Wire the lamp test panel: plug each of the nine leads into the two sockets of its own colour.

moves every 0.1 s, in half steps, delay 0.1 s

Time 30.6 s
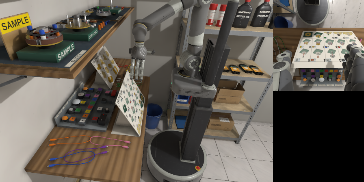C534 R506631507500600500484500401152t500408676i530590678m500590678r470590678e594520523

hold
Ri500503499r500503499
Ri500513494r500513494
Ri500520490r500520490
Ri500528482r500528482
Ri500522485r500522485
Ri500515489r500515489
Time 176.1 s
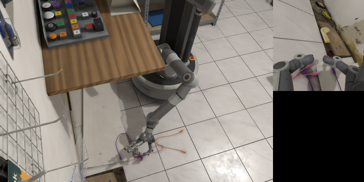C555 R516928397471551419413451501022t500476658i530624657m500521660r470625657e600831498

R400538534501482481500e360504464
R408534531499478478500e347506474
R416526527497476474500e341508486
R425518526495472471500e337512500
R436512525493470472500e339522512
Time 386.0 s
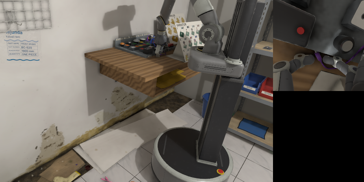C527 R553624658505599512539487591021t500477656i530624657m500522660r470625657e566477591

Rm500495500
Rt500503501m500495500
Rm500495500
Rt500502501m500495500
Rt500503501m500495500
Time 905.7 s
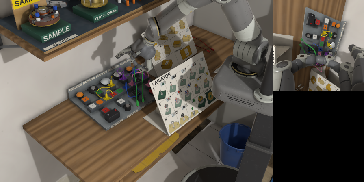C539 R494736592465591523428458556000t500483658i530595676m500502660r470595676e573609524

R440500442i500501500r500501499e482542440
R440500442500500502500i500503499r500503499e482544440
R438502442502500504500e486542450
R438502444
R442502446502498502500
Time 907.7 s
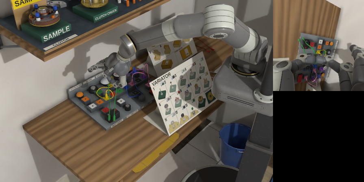C539 R465737565461589525430454554000t500482658i530597675m500502660r470598675e566628502

hold
hold
hold
hold
hold
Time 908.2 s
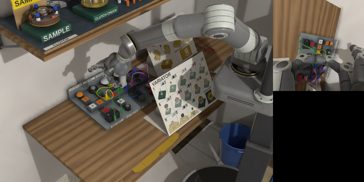C539 R465737565461589525430454554000t500482658i530597675m500502660r470598675e566628502

hold
hold
hold
hold
hold
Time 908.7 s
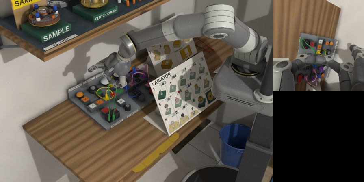C539 R465737565461589525430454554000t500482658i530597675m500502660r470598675e566628502

hold
hold
hold
hold
hold
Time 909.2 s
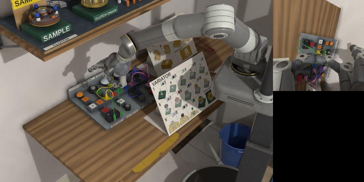C539 R465737565461589525430454554000t500482658i530597675m500502660r470598675e566628502

hold
hold
hold
hold
hold
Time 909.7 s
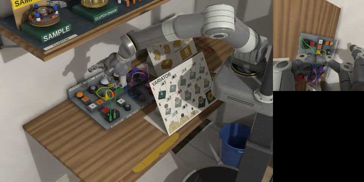C539 R465737565461589525430454554000t500482658i530597675m500502660r470598675e566628502

hold
hold
hold
hold
hold
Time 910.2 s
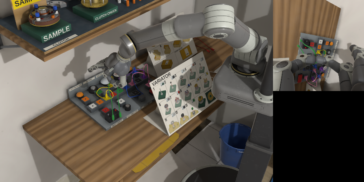C539 R465737565461589525430454554000t500482658i530597675m500502660r470598675e566628502

hold
hold
hold
hold
hold
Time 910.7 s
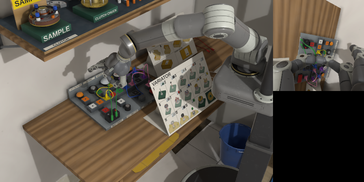C539 R465737565461589525430454554000t500482658i530597675m500502660r470598675e566628502

hold
hold
hold
hold
hold
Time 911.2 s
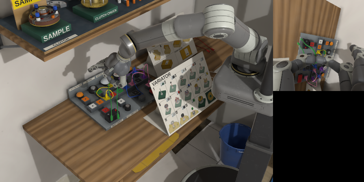C539 R465737565461589525430454554000t500482658i530597675m500502660r470598675e566628502

hold
hold
hold
hold
hold
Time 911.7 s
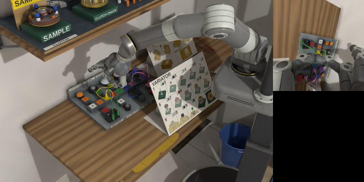C539 R465737565461589525430454554000t500482658i530597675m500502660r470598675e566628502

hold
hold
hold
hold
hold
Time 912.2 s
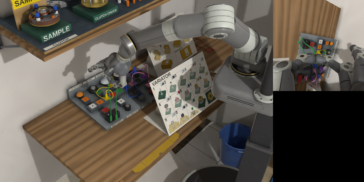C539 R465737565461589525430454554000t500482658i530597675m500502660r470598675e566628502

hold
hold
hold
hold
hold
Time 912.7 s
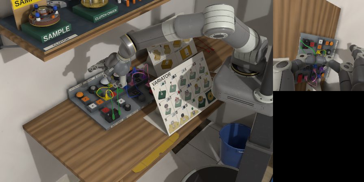C539 R465737565461589525430454554000t500482658i530597675m500502660r470598675e566628502

hold
hold
hold
hold
hold
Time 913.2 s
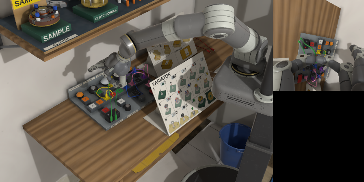C539 R465737565461589525430454554000t500482658i530597675m500502660r470598675e566628502

hold
hold
hold
hold
hold
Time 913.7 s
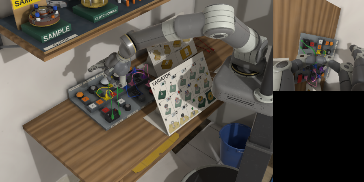C539 R465737565461589525430454554000t500482658i530597675m500502660r470598675e566628502

hold
hold
hold
hold
hold
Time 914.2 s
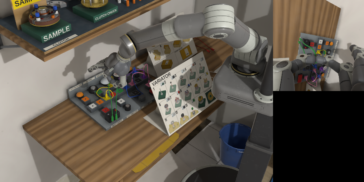C539 R465737565461589525430454554000t500482658i530597675m500502660r470598675e566628502

hold
hold
hold
hold
hold
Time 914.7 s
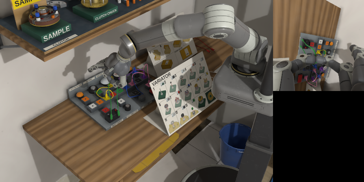C539 R465737565461589525430454554000t500482658i530597675m500502660r470598675e566628502

hold
hold
hold
hold
hold
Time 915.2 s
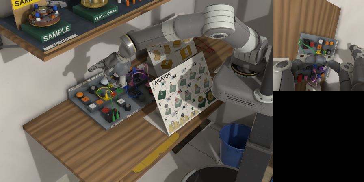C539 R465737565461589525430454554000t500482658i530597675m500502660r470598675e566628502

hold
hold
hold
hold
hold
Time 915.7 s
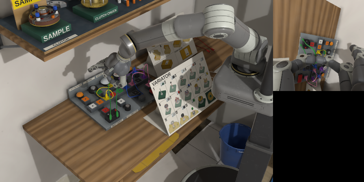C539 R465737565461589525430454554000t500482658i530597675m500502660r470598675e566628502

hold
hold
hold
hold
R486502490
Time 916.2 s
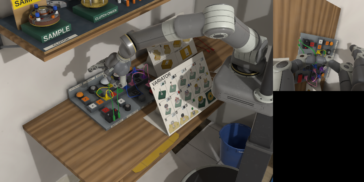C539 R465737565461589525430454554000t500482658i530597675m500502660r470598675e566628502

R468506478502498502500
R452510468504496504500
R440510462506494504500
R436512460506494506500t500504498e478550476
R436514458506494506500e478552478
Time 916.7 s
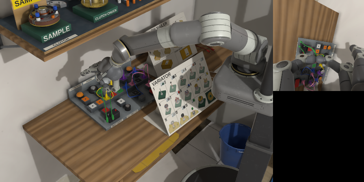C539 R453739557458587527429451550000t500482658i530597675m500502660r470598675e561639497

R436514458504494506500i500499500m500494496r500499500e478550484
R434516462504492508500m500495497
R434518466508492508500t500505498i500498500m500494496r500499500
R434518466508490508500t500505497m500493495r500498501
R432520466510488510500t500506497i500499501m500491494
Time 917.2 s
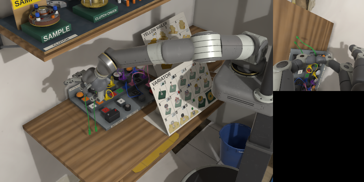C539 R436743547453583529429445544000t500482658i530596675m500502660r470597675e555651493

R432520470510488510500t500507496
R432522472510488510500m500489493
R432524474510488512500
R432528476510486512500i500499500
R434532484508486510500
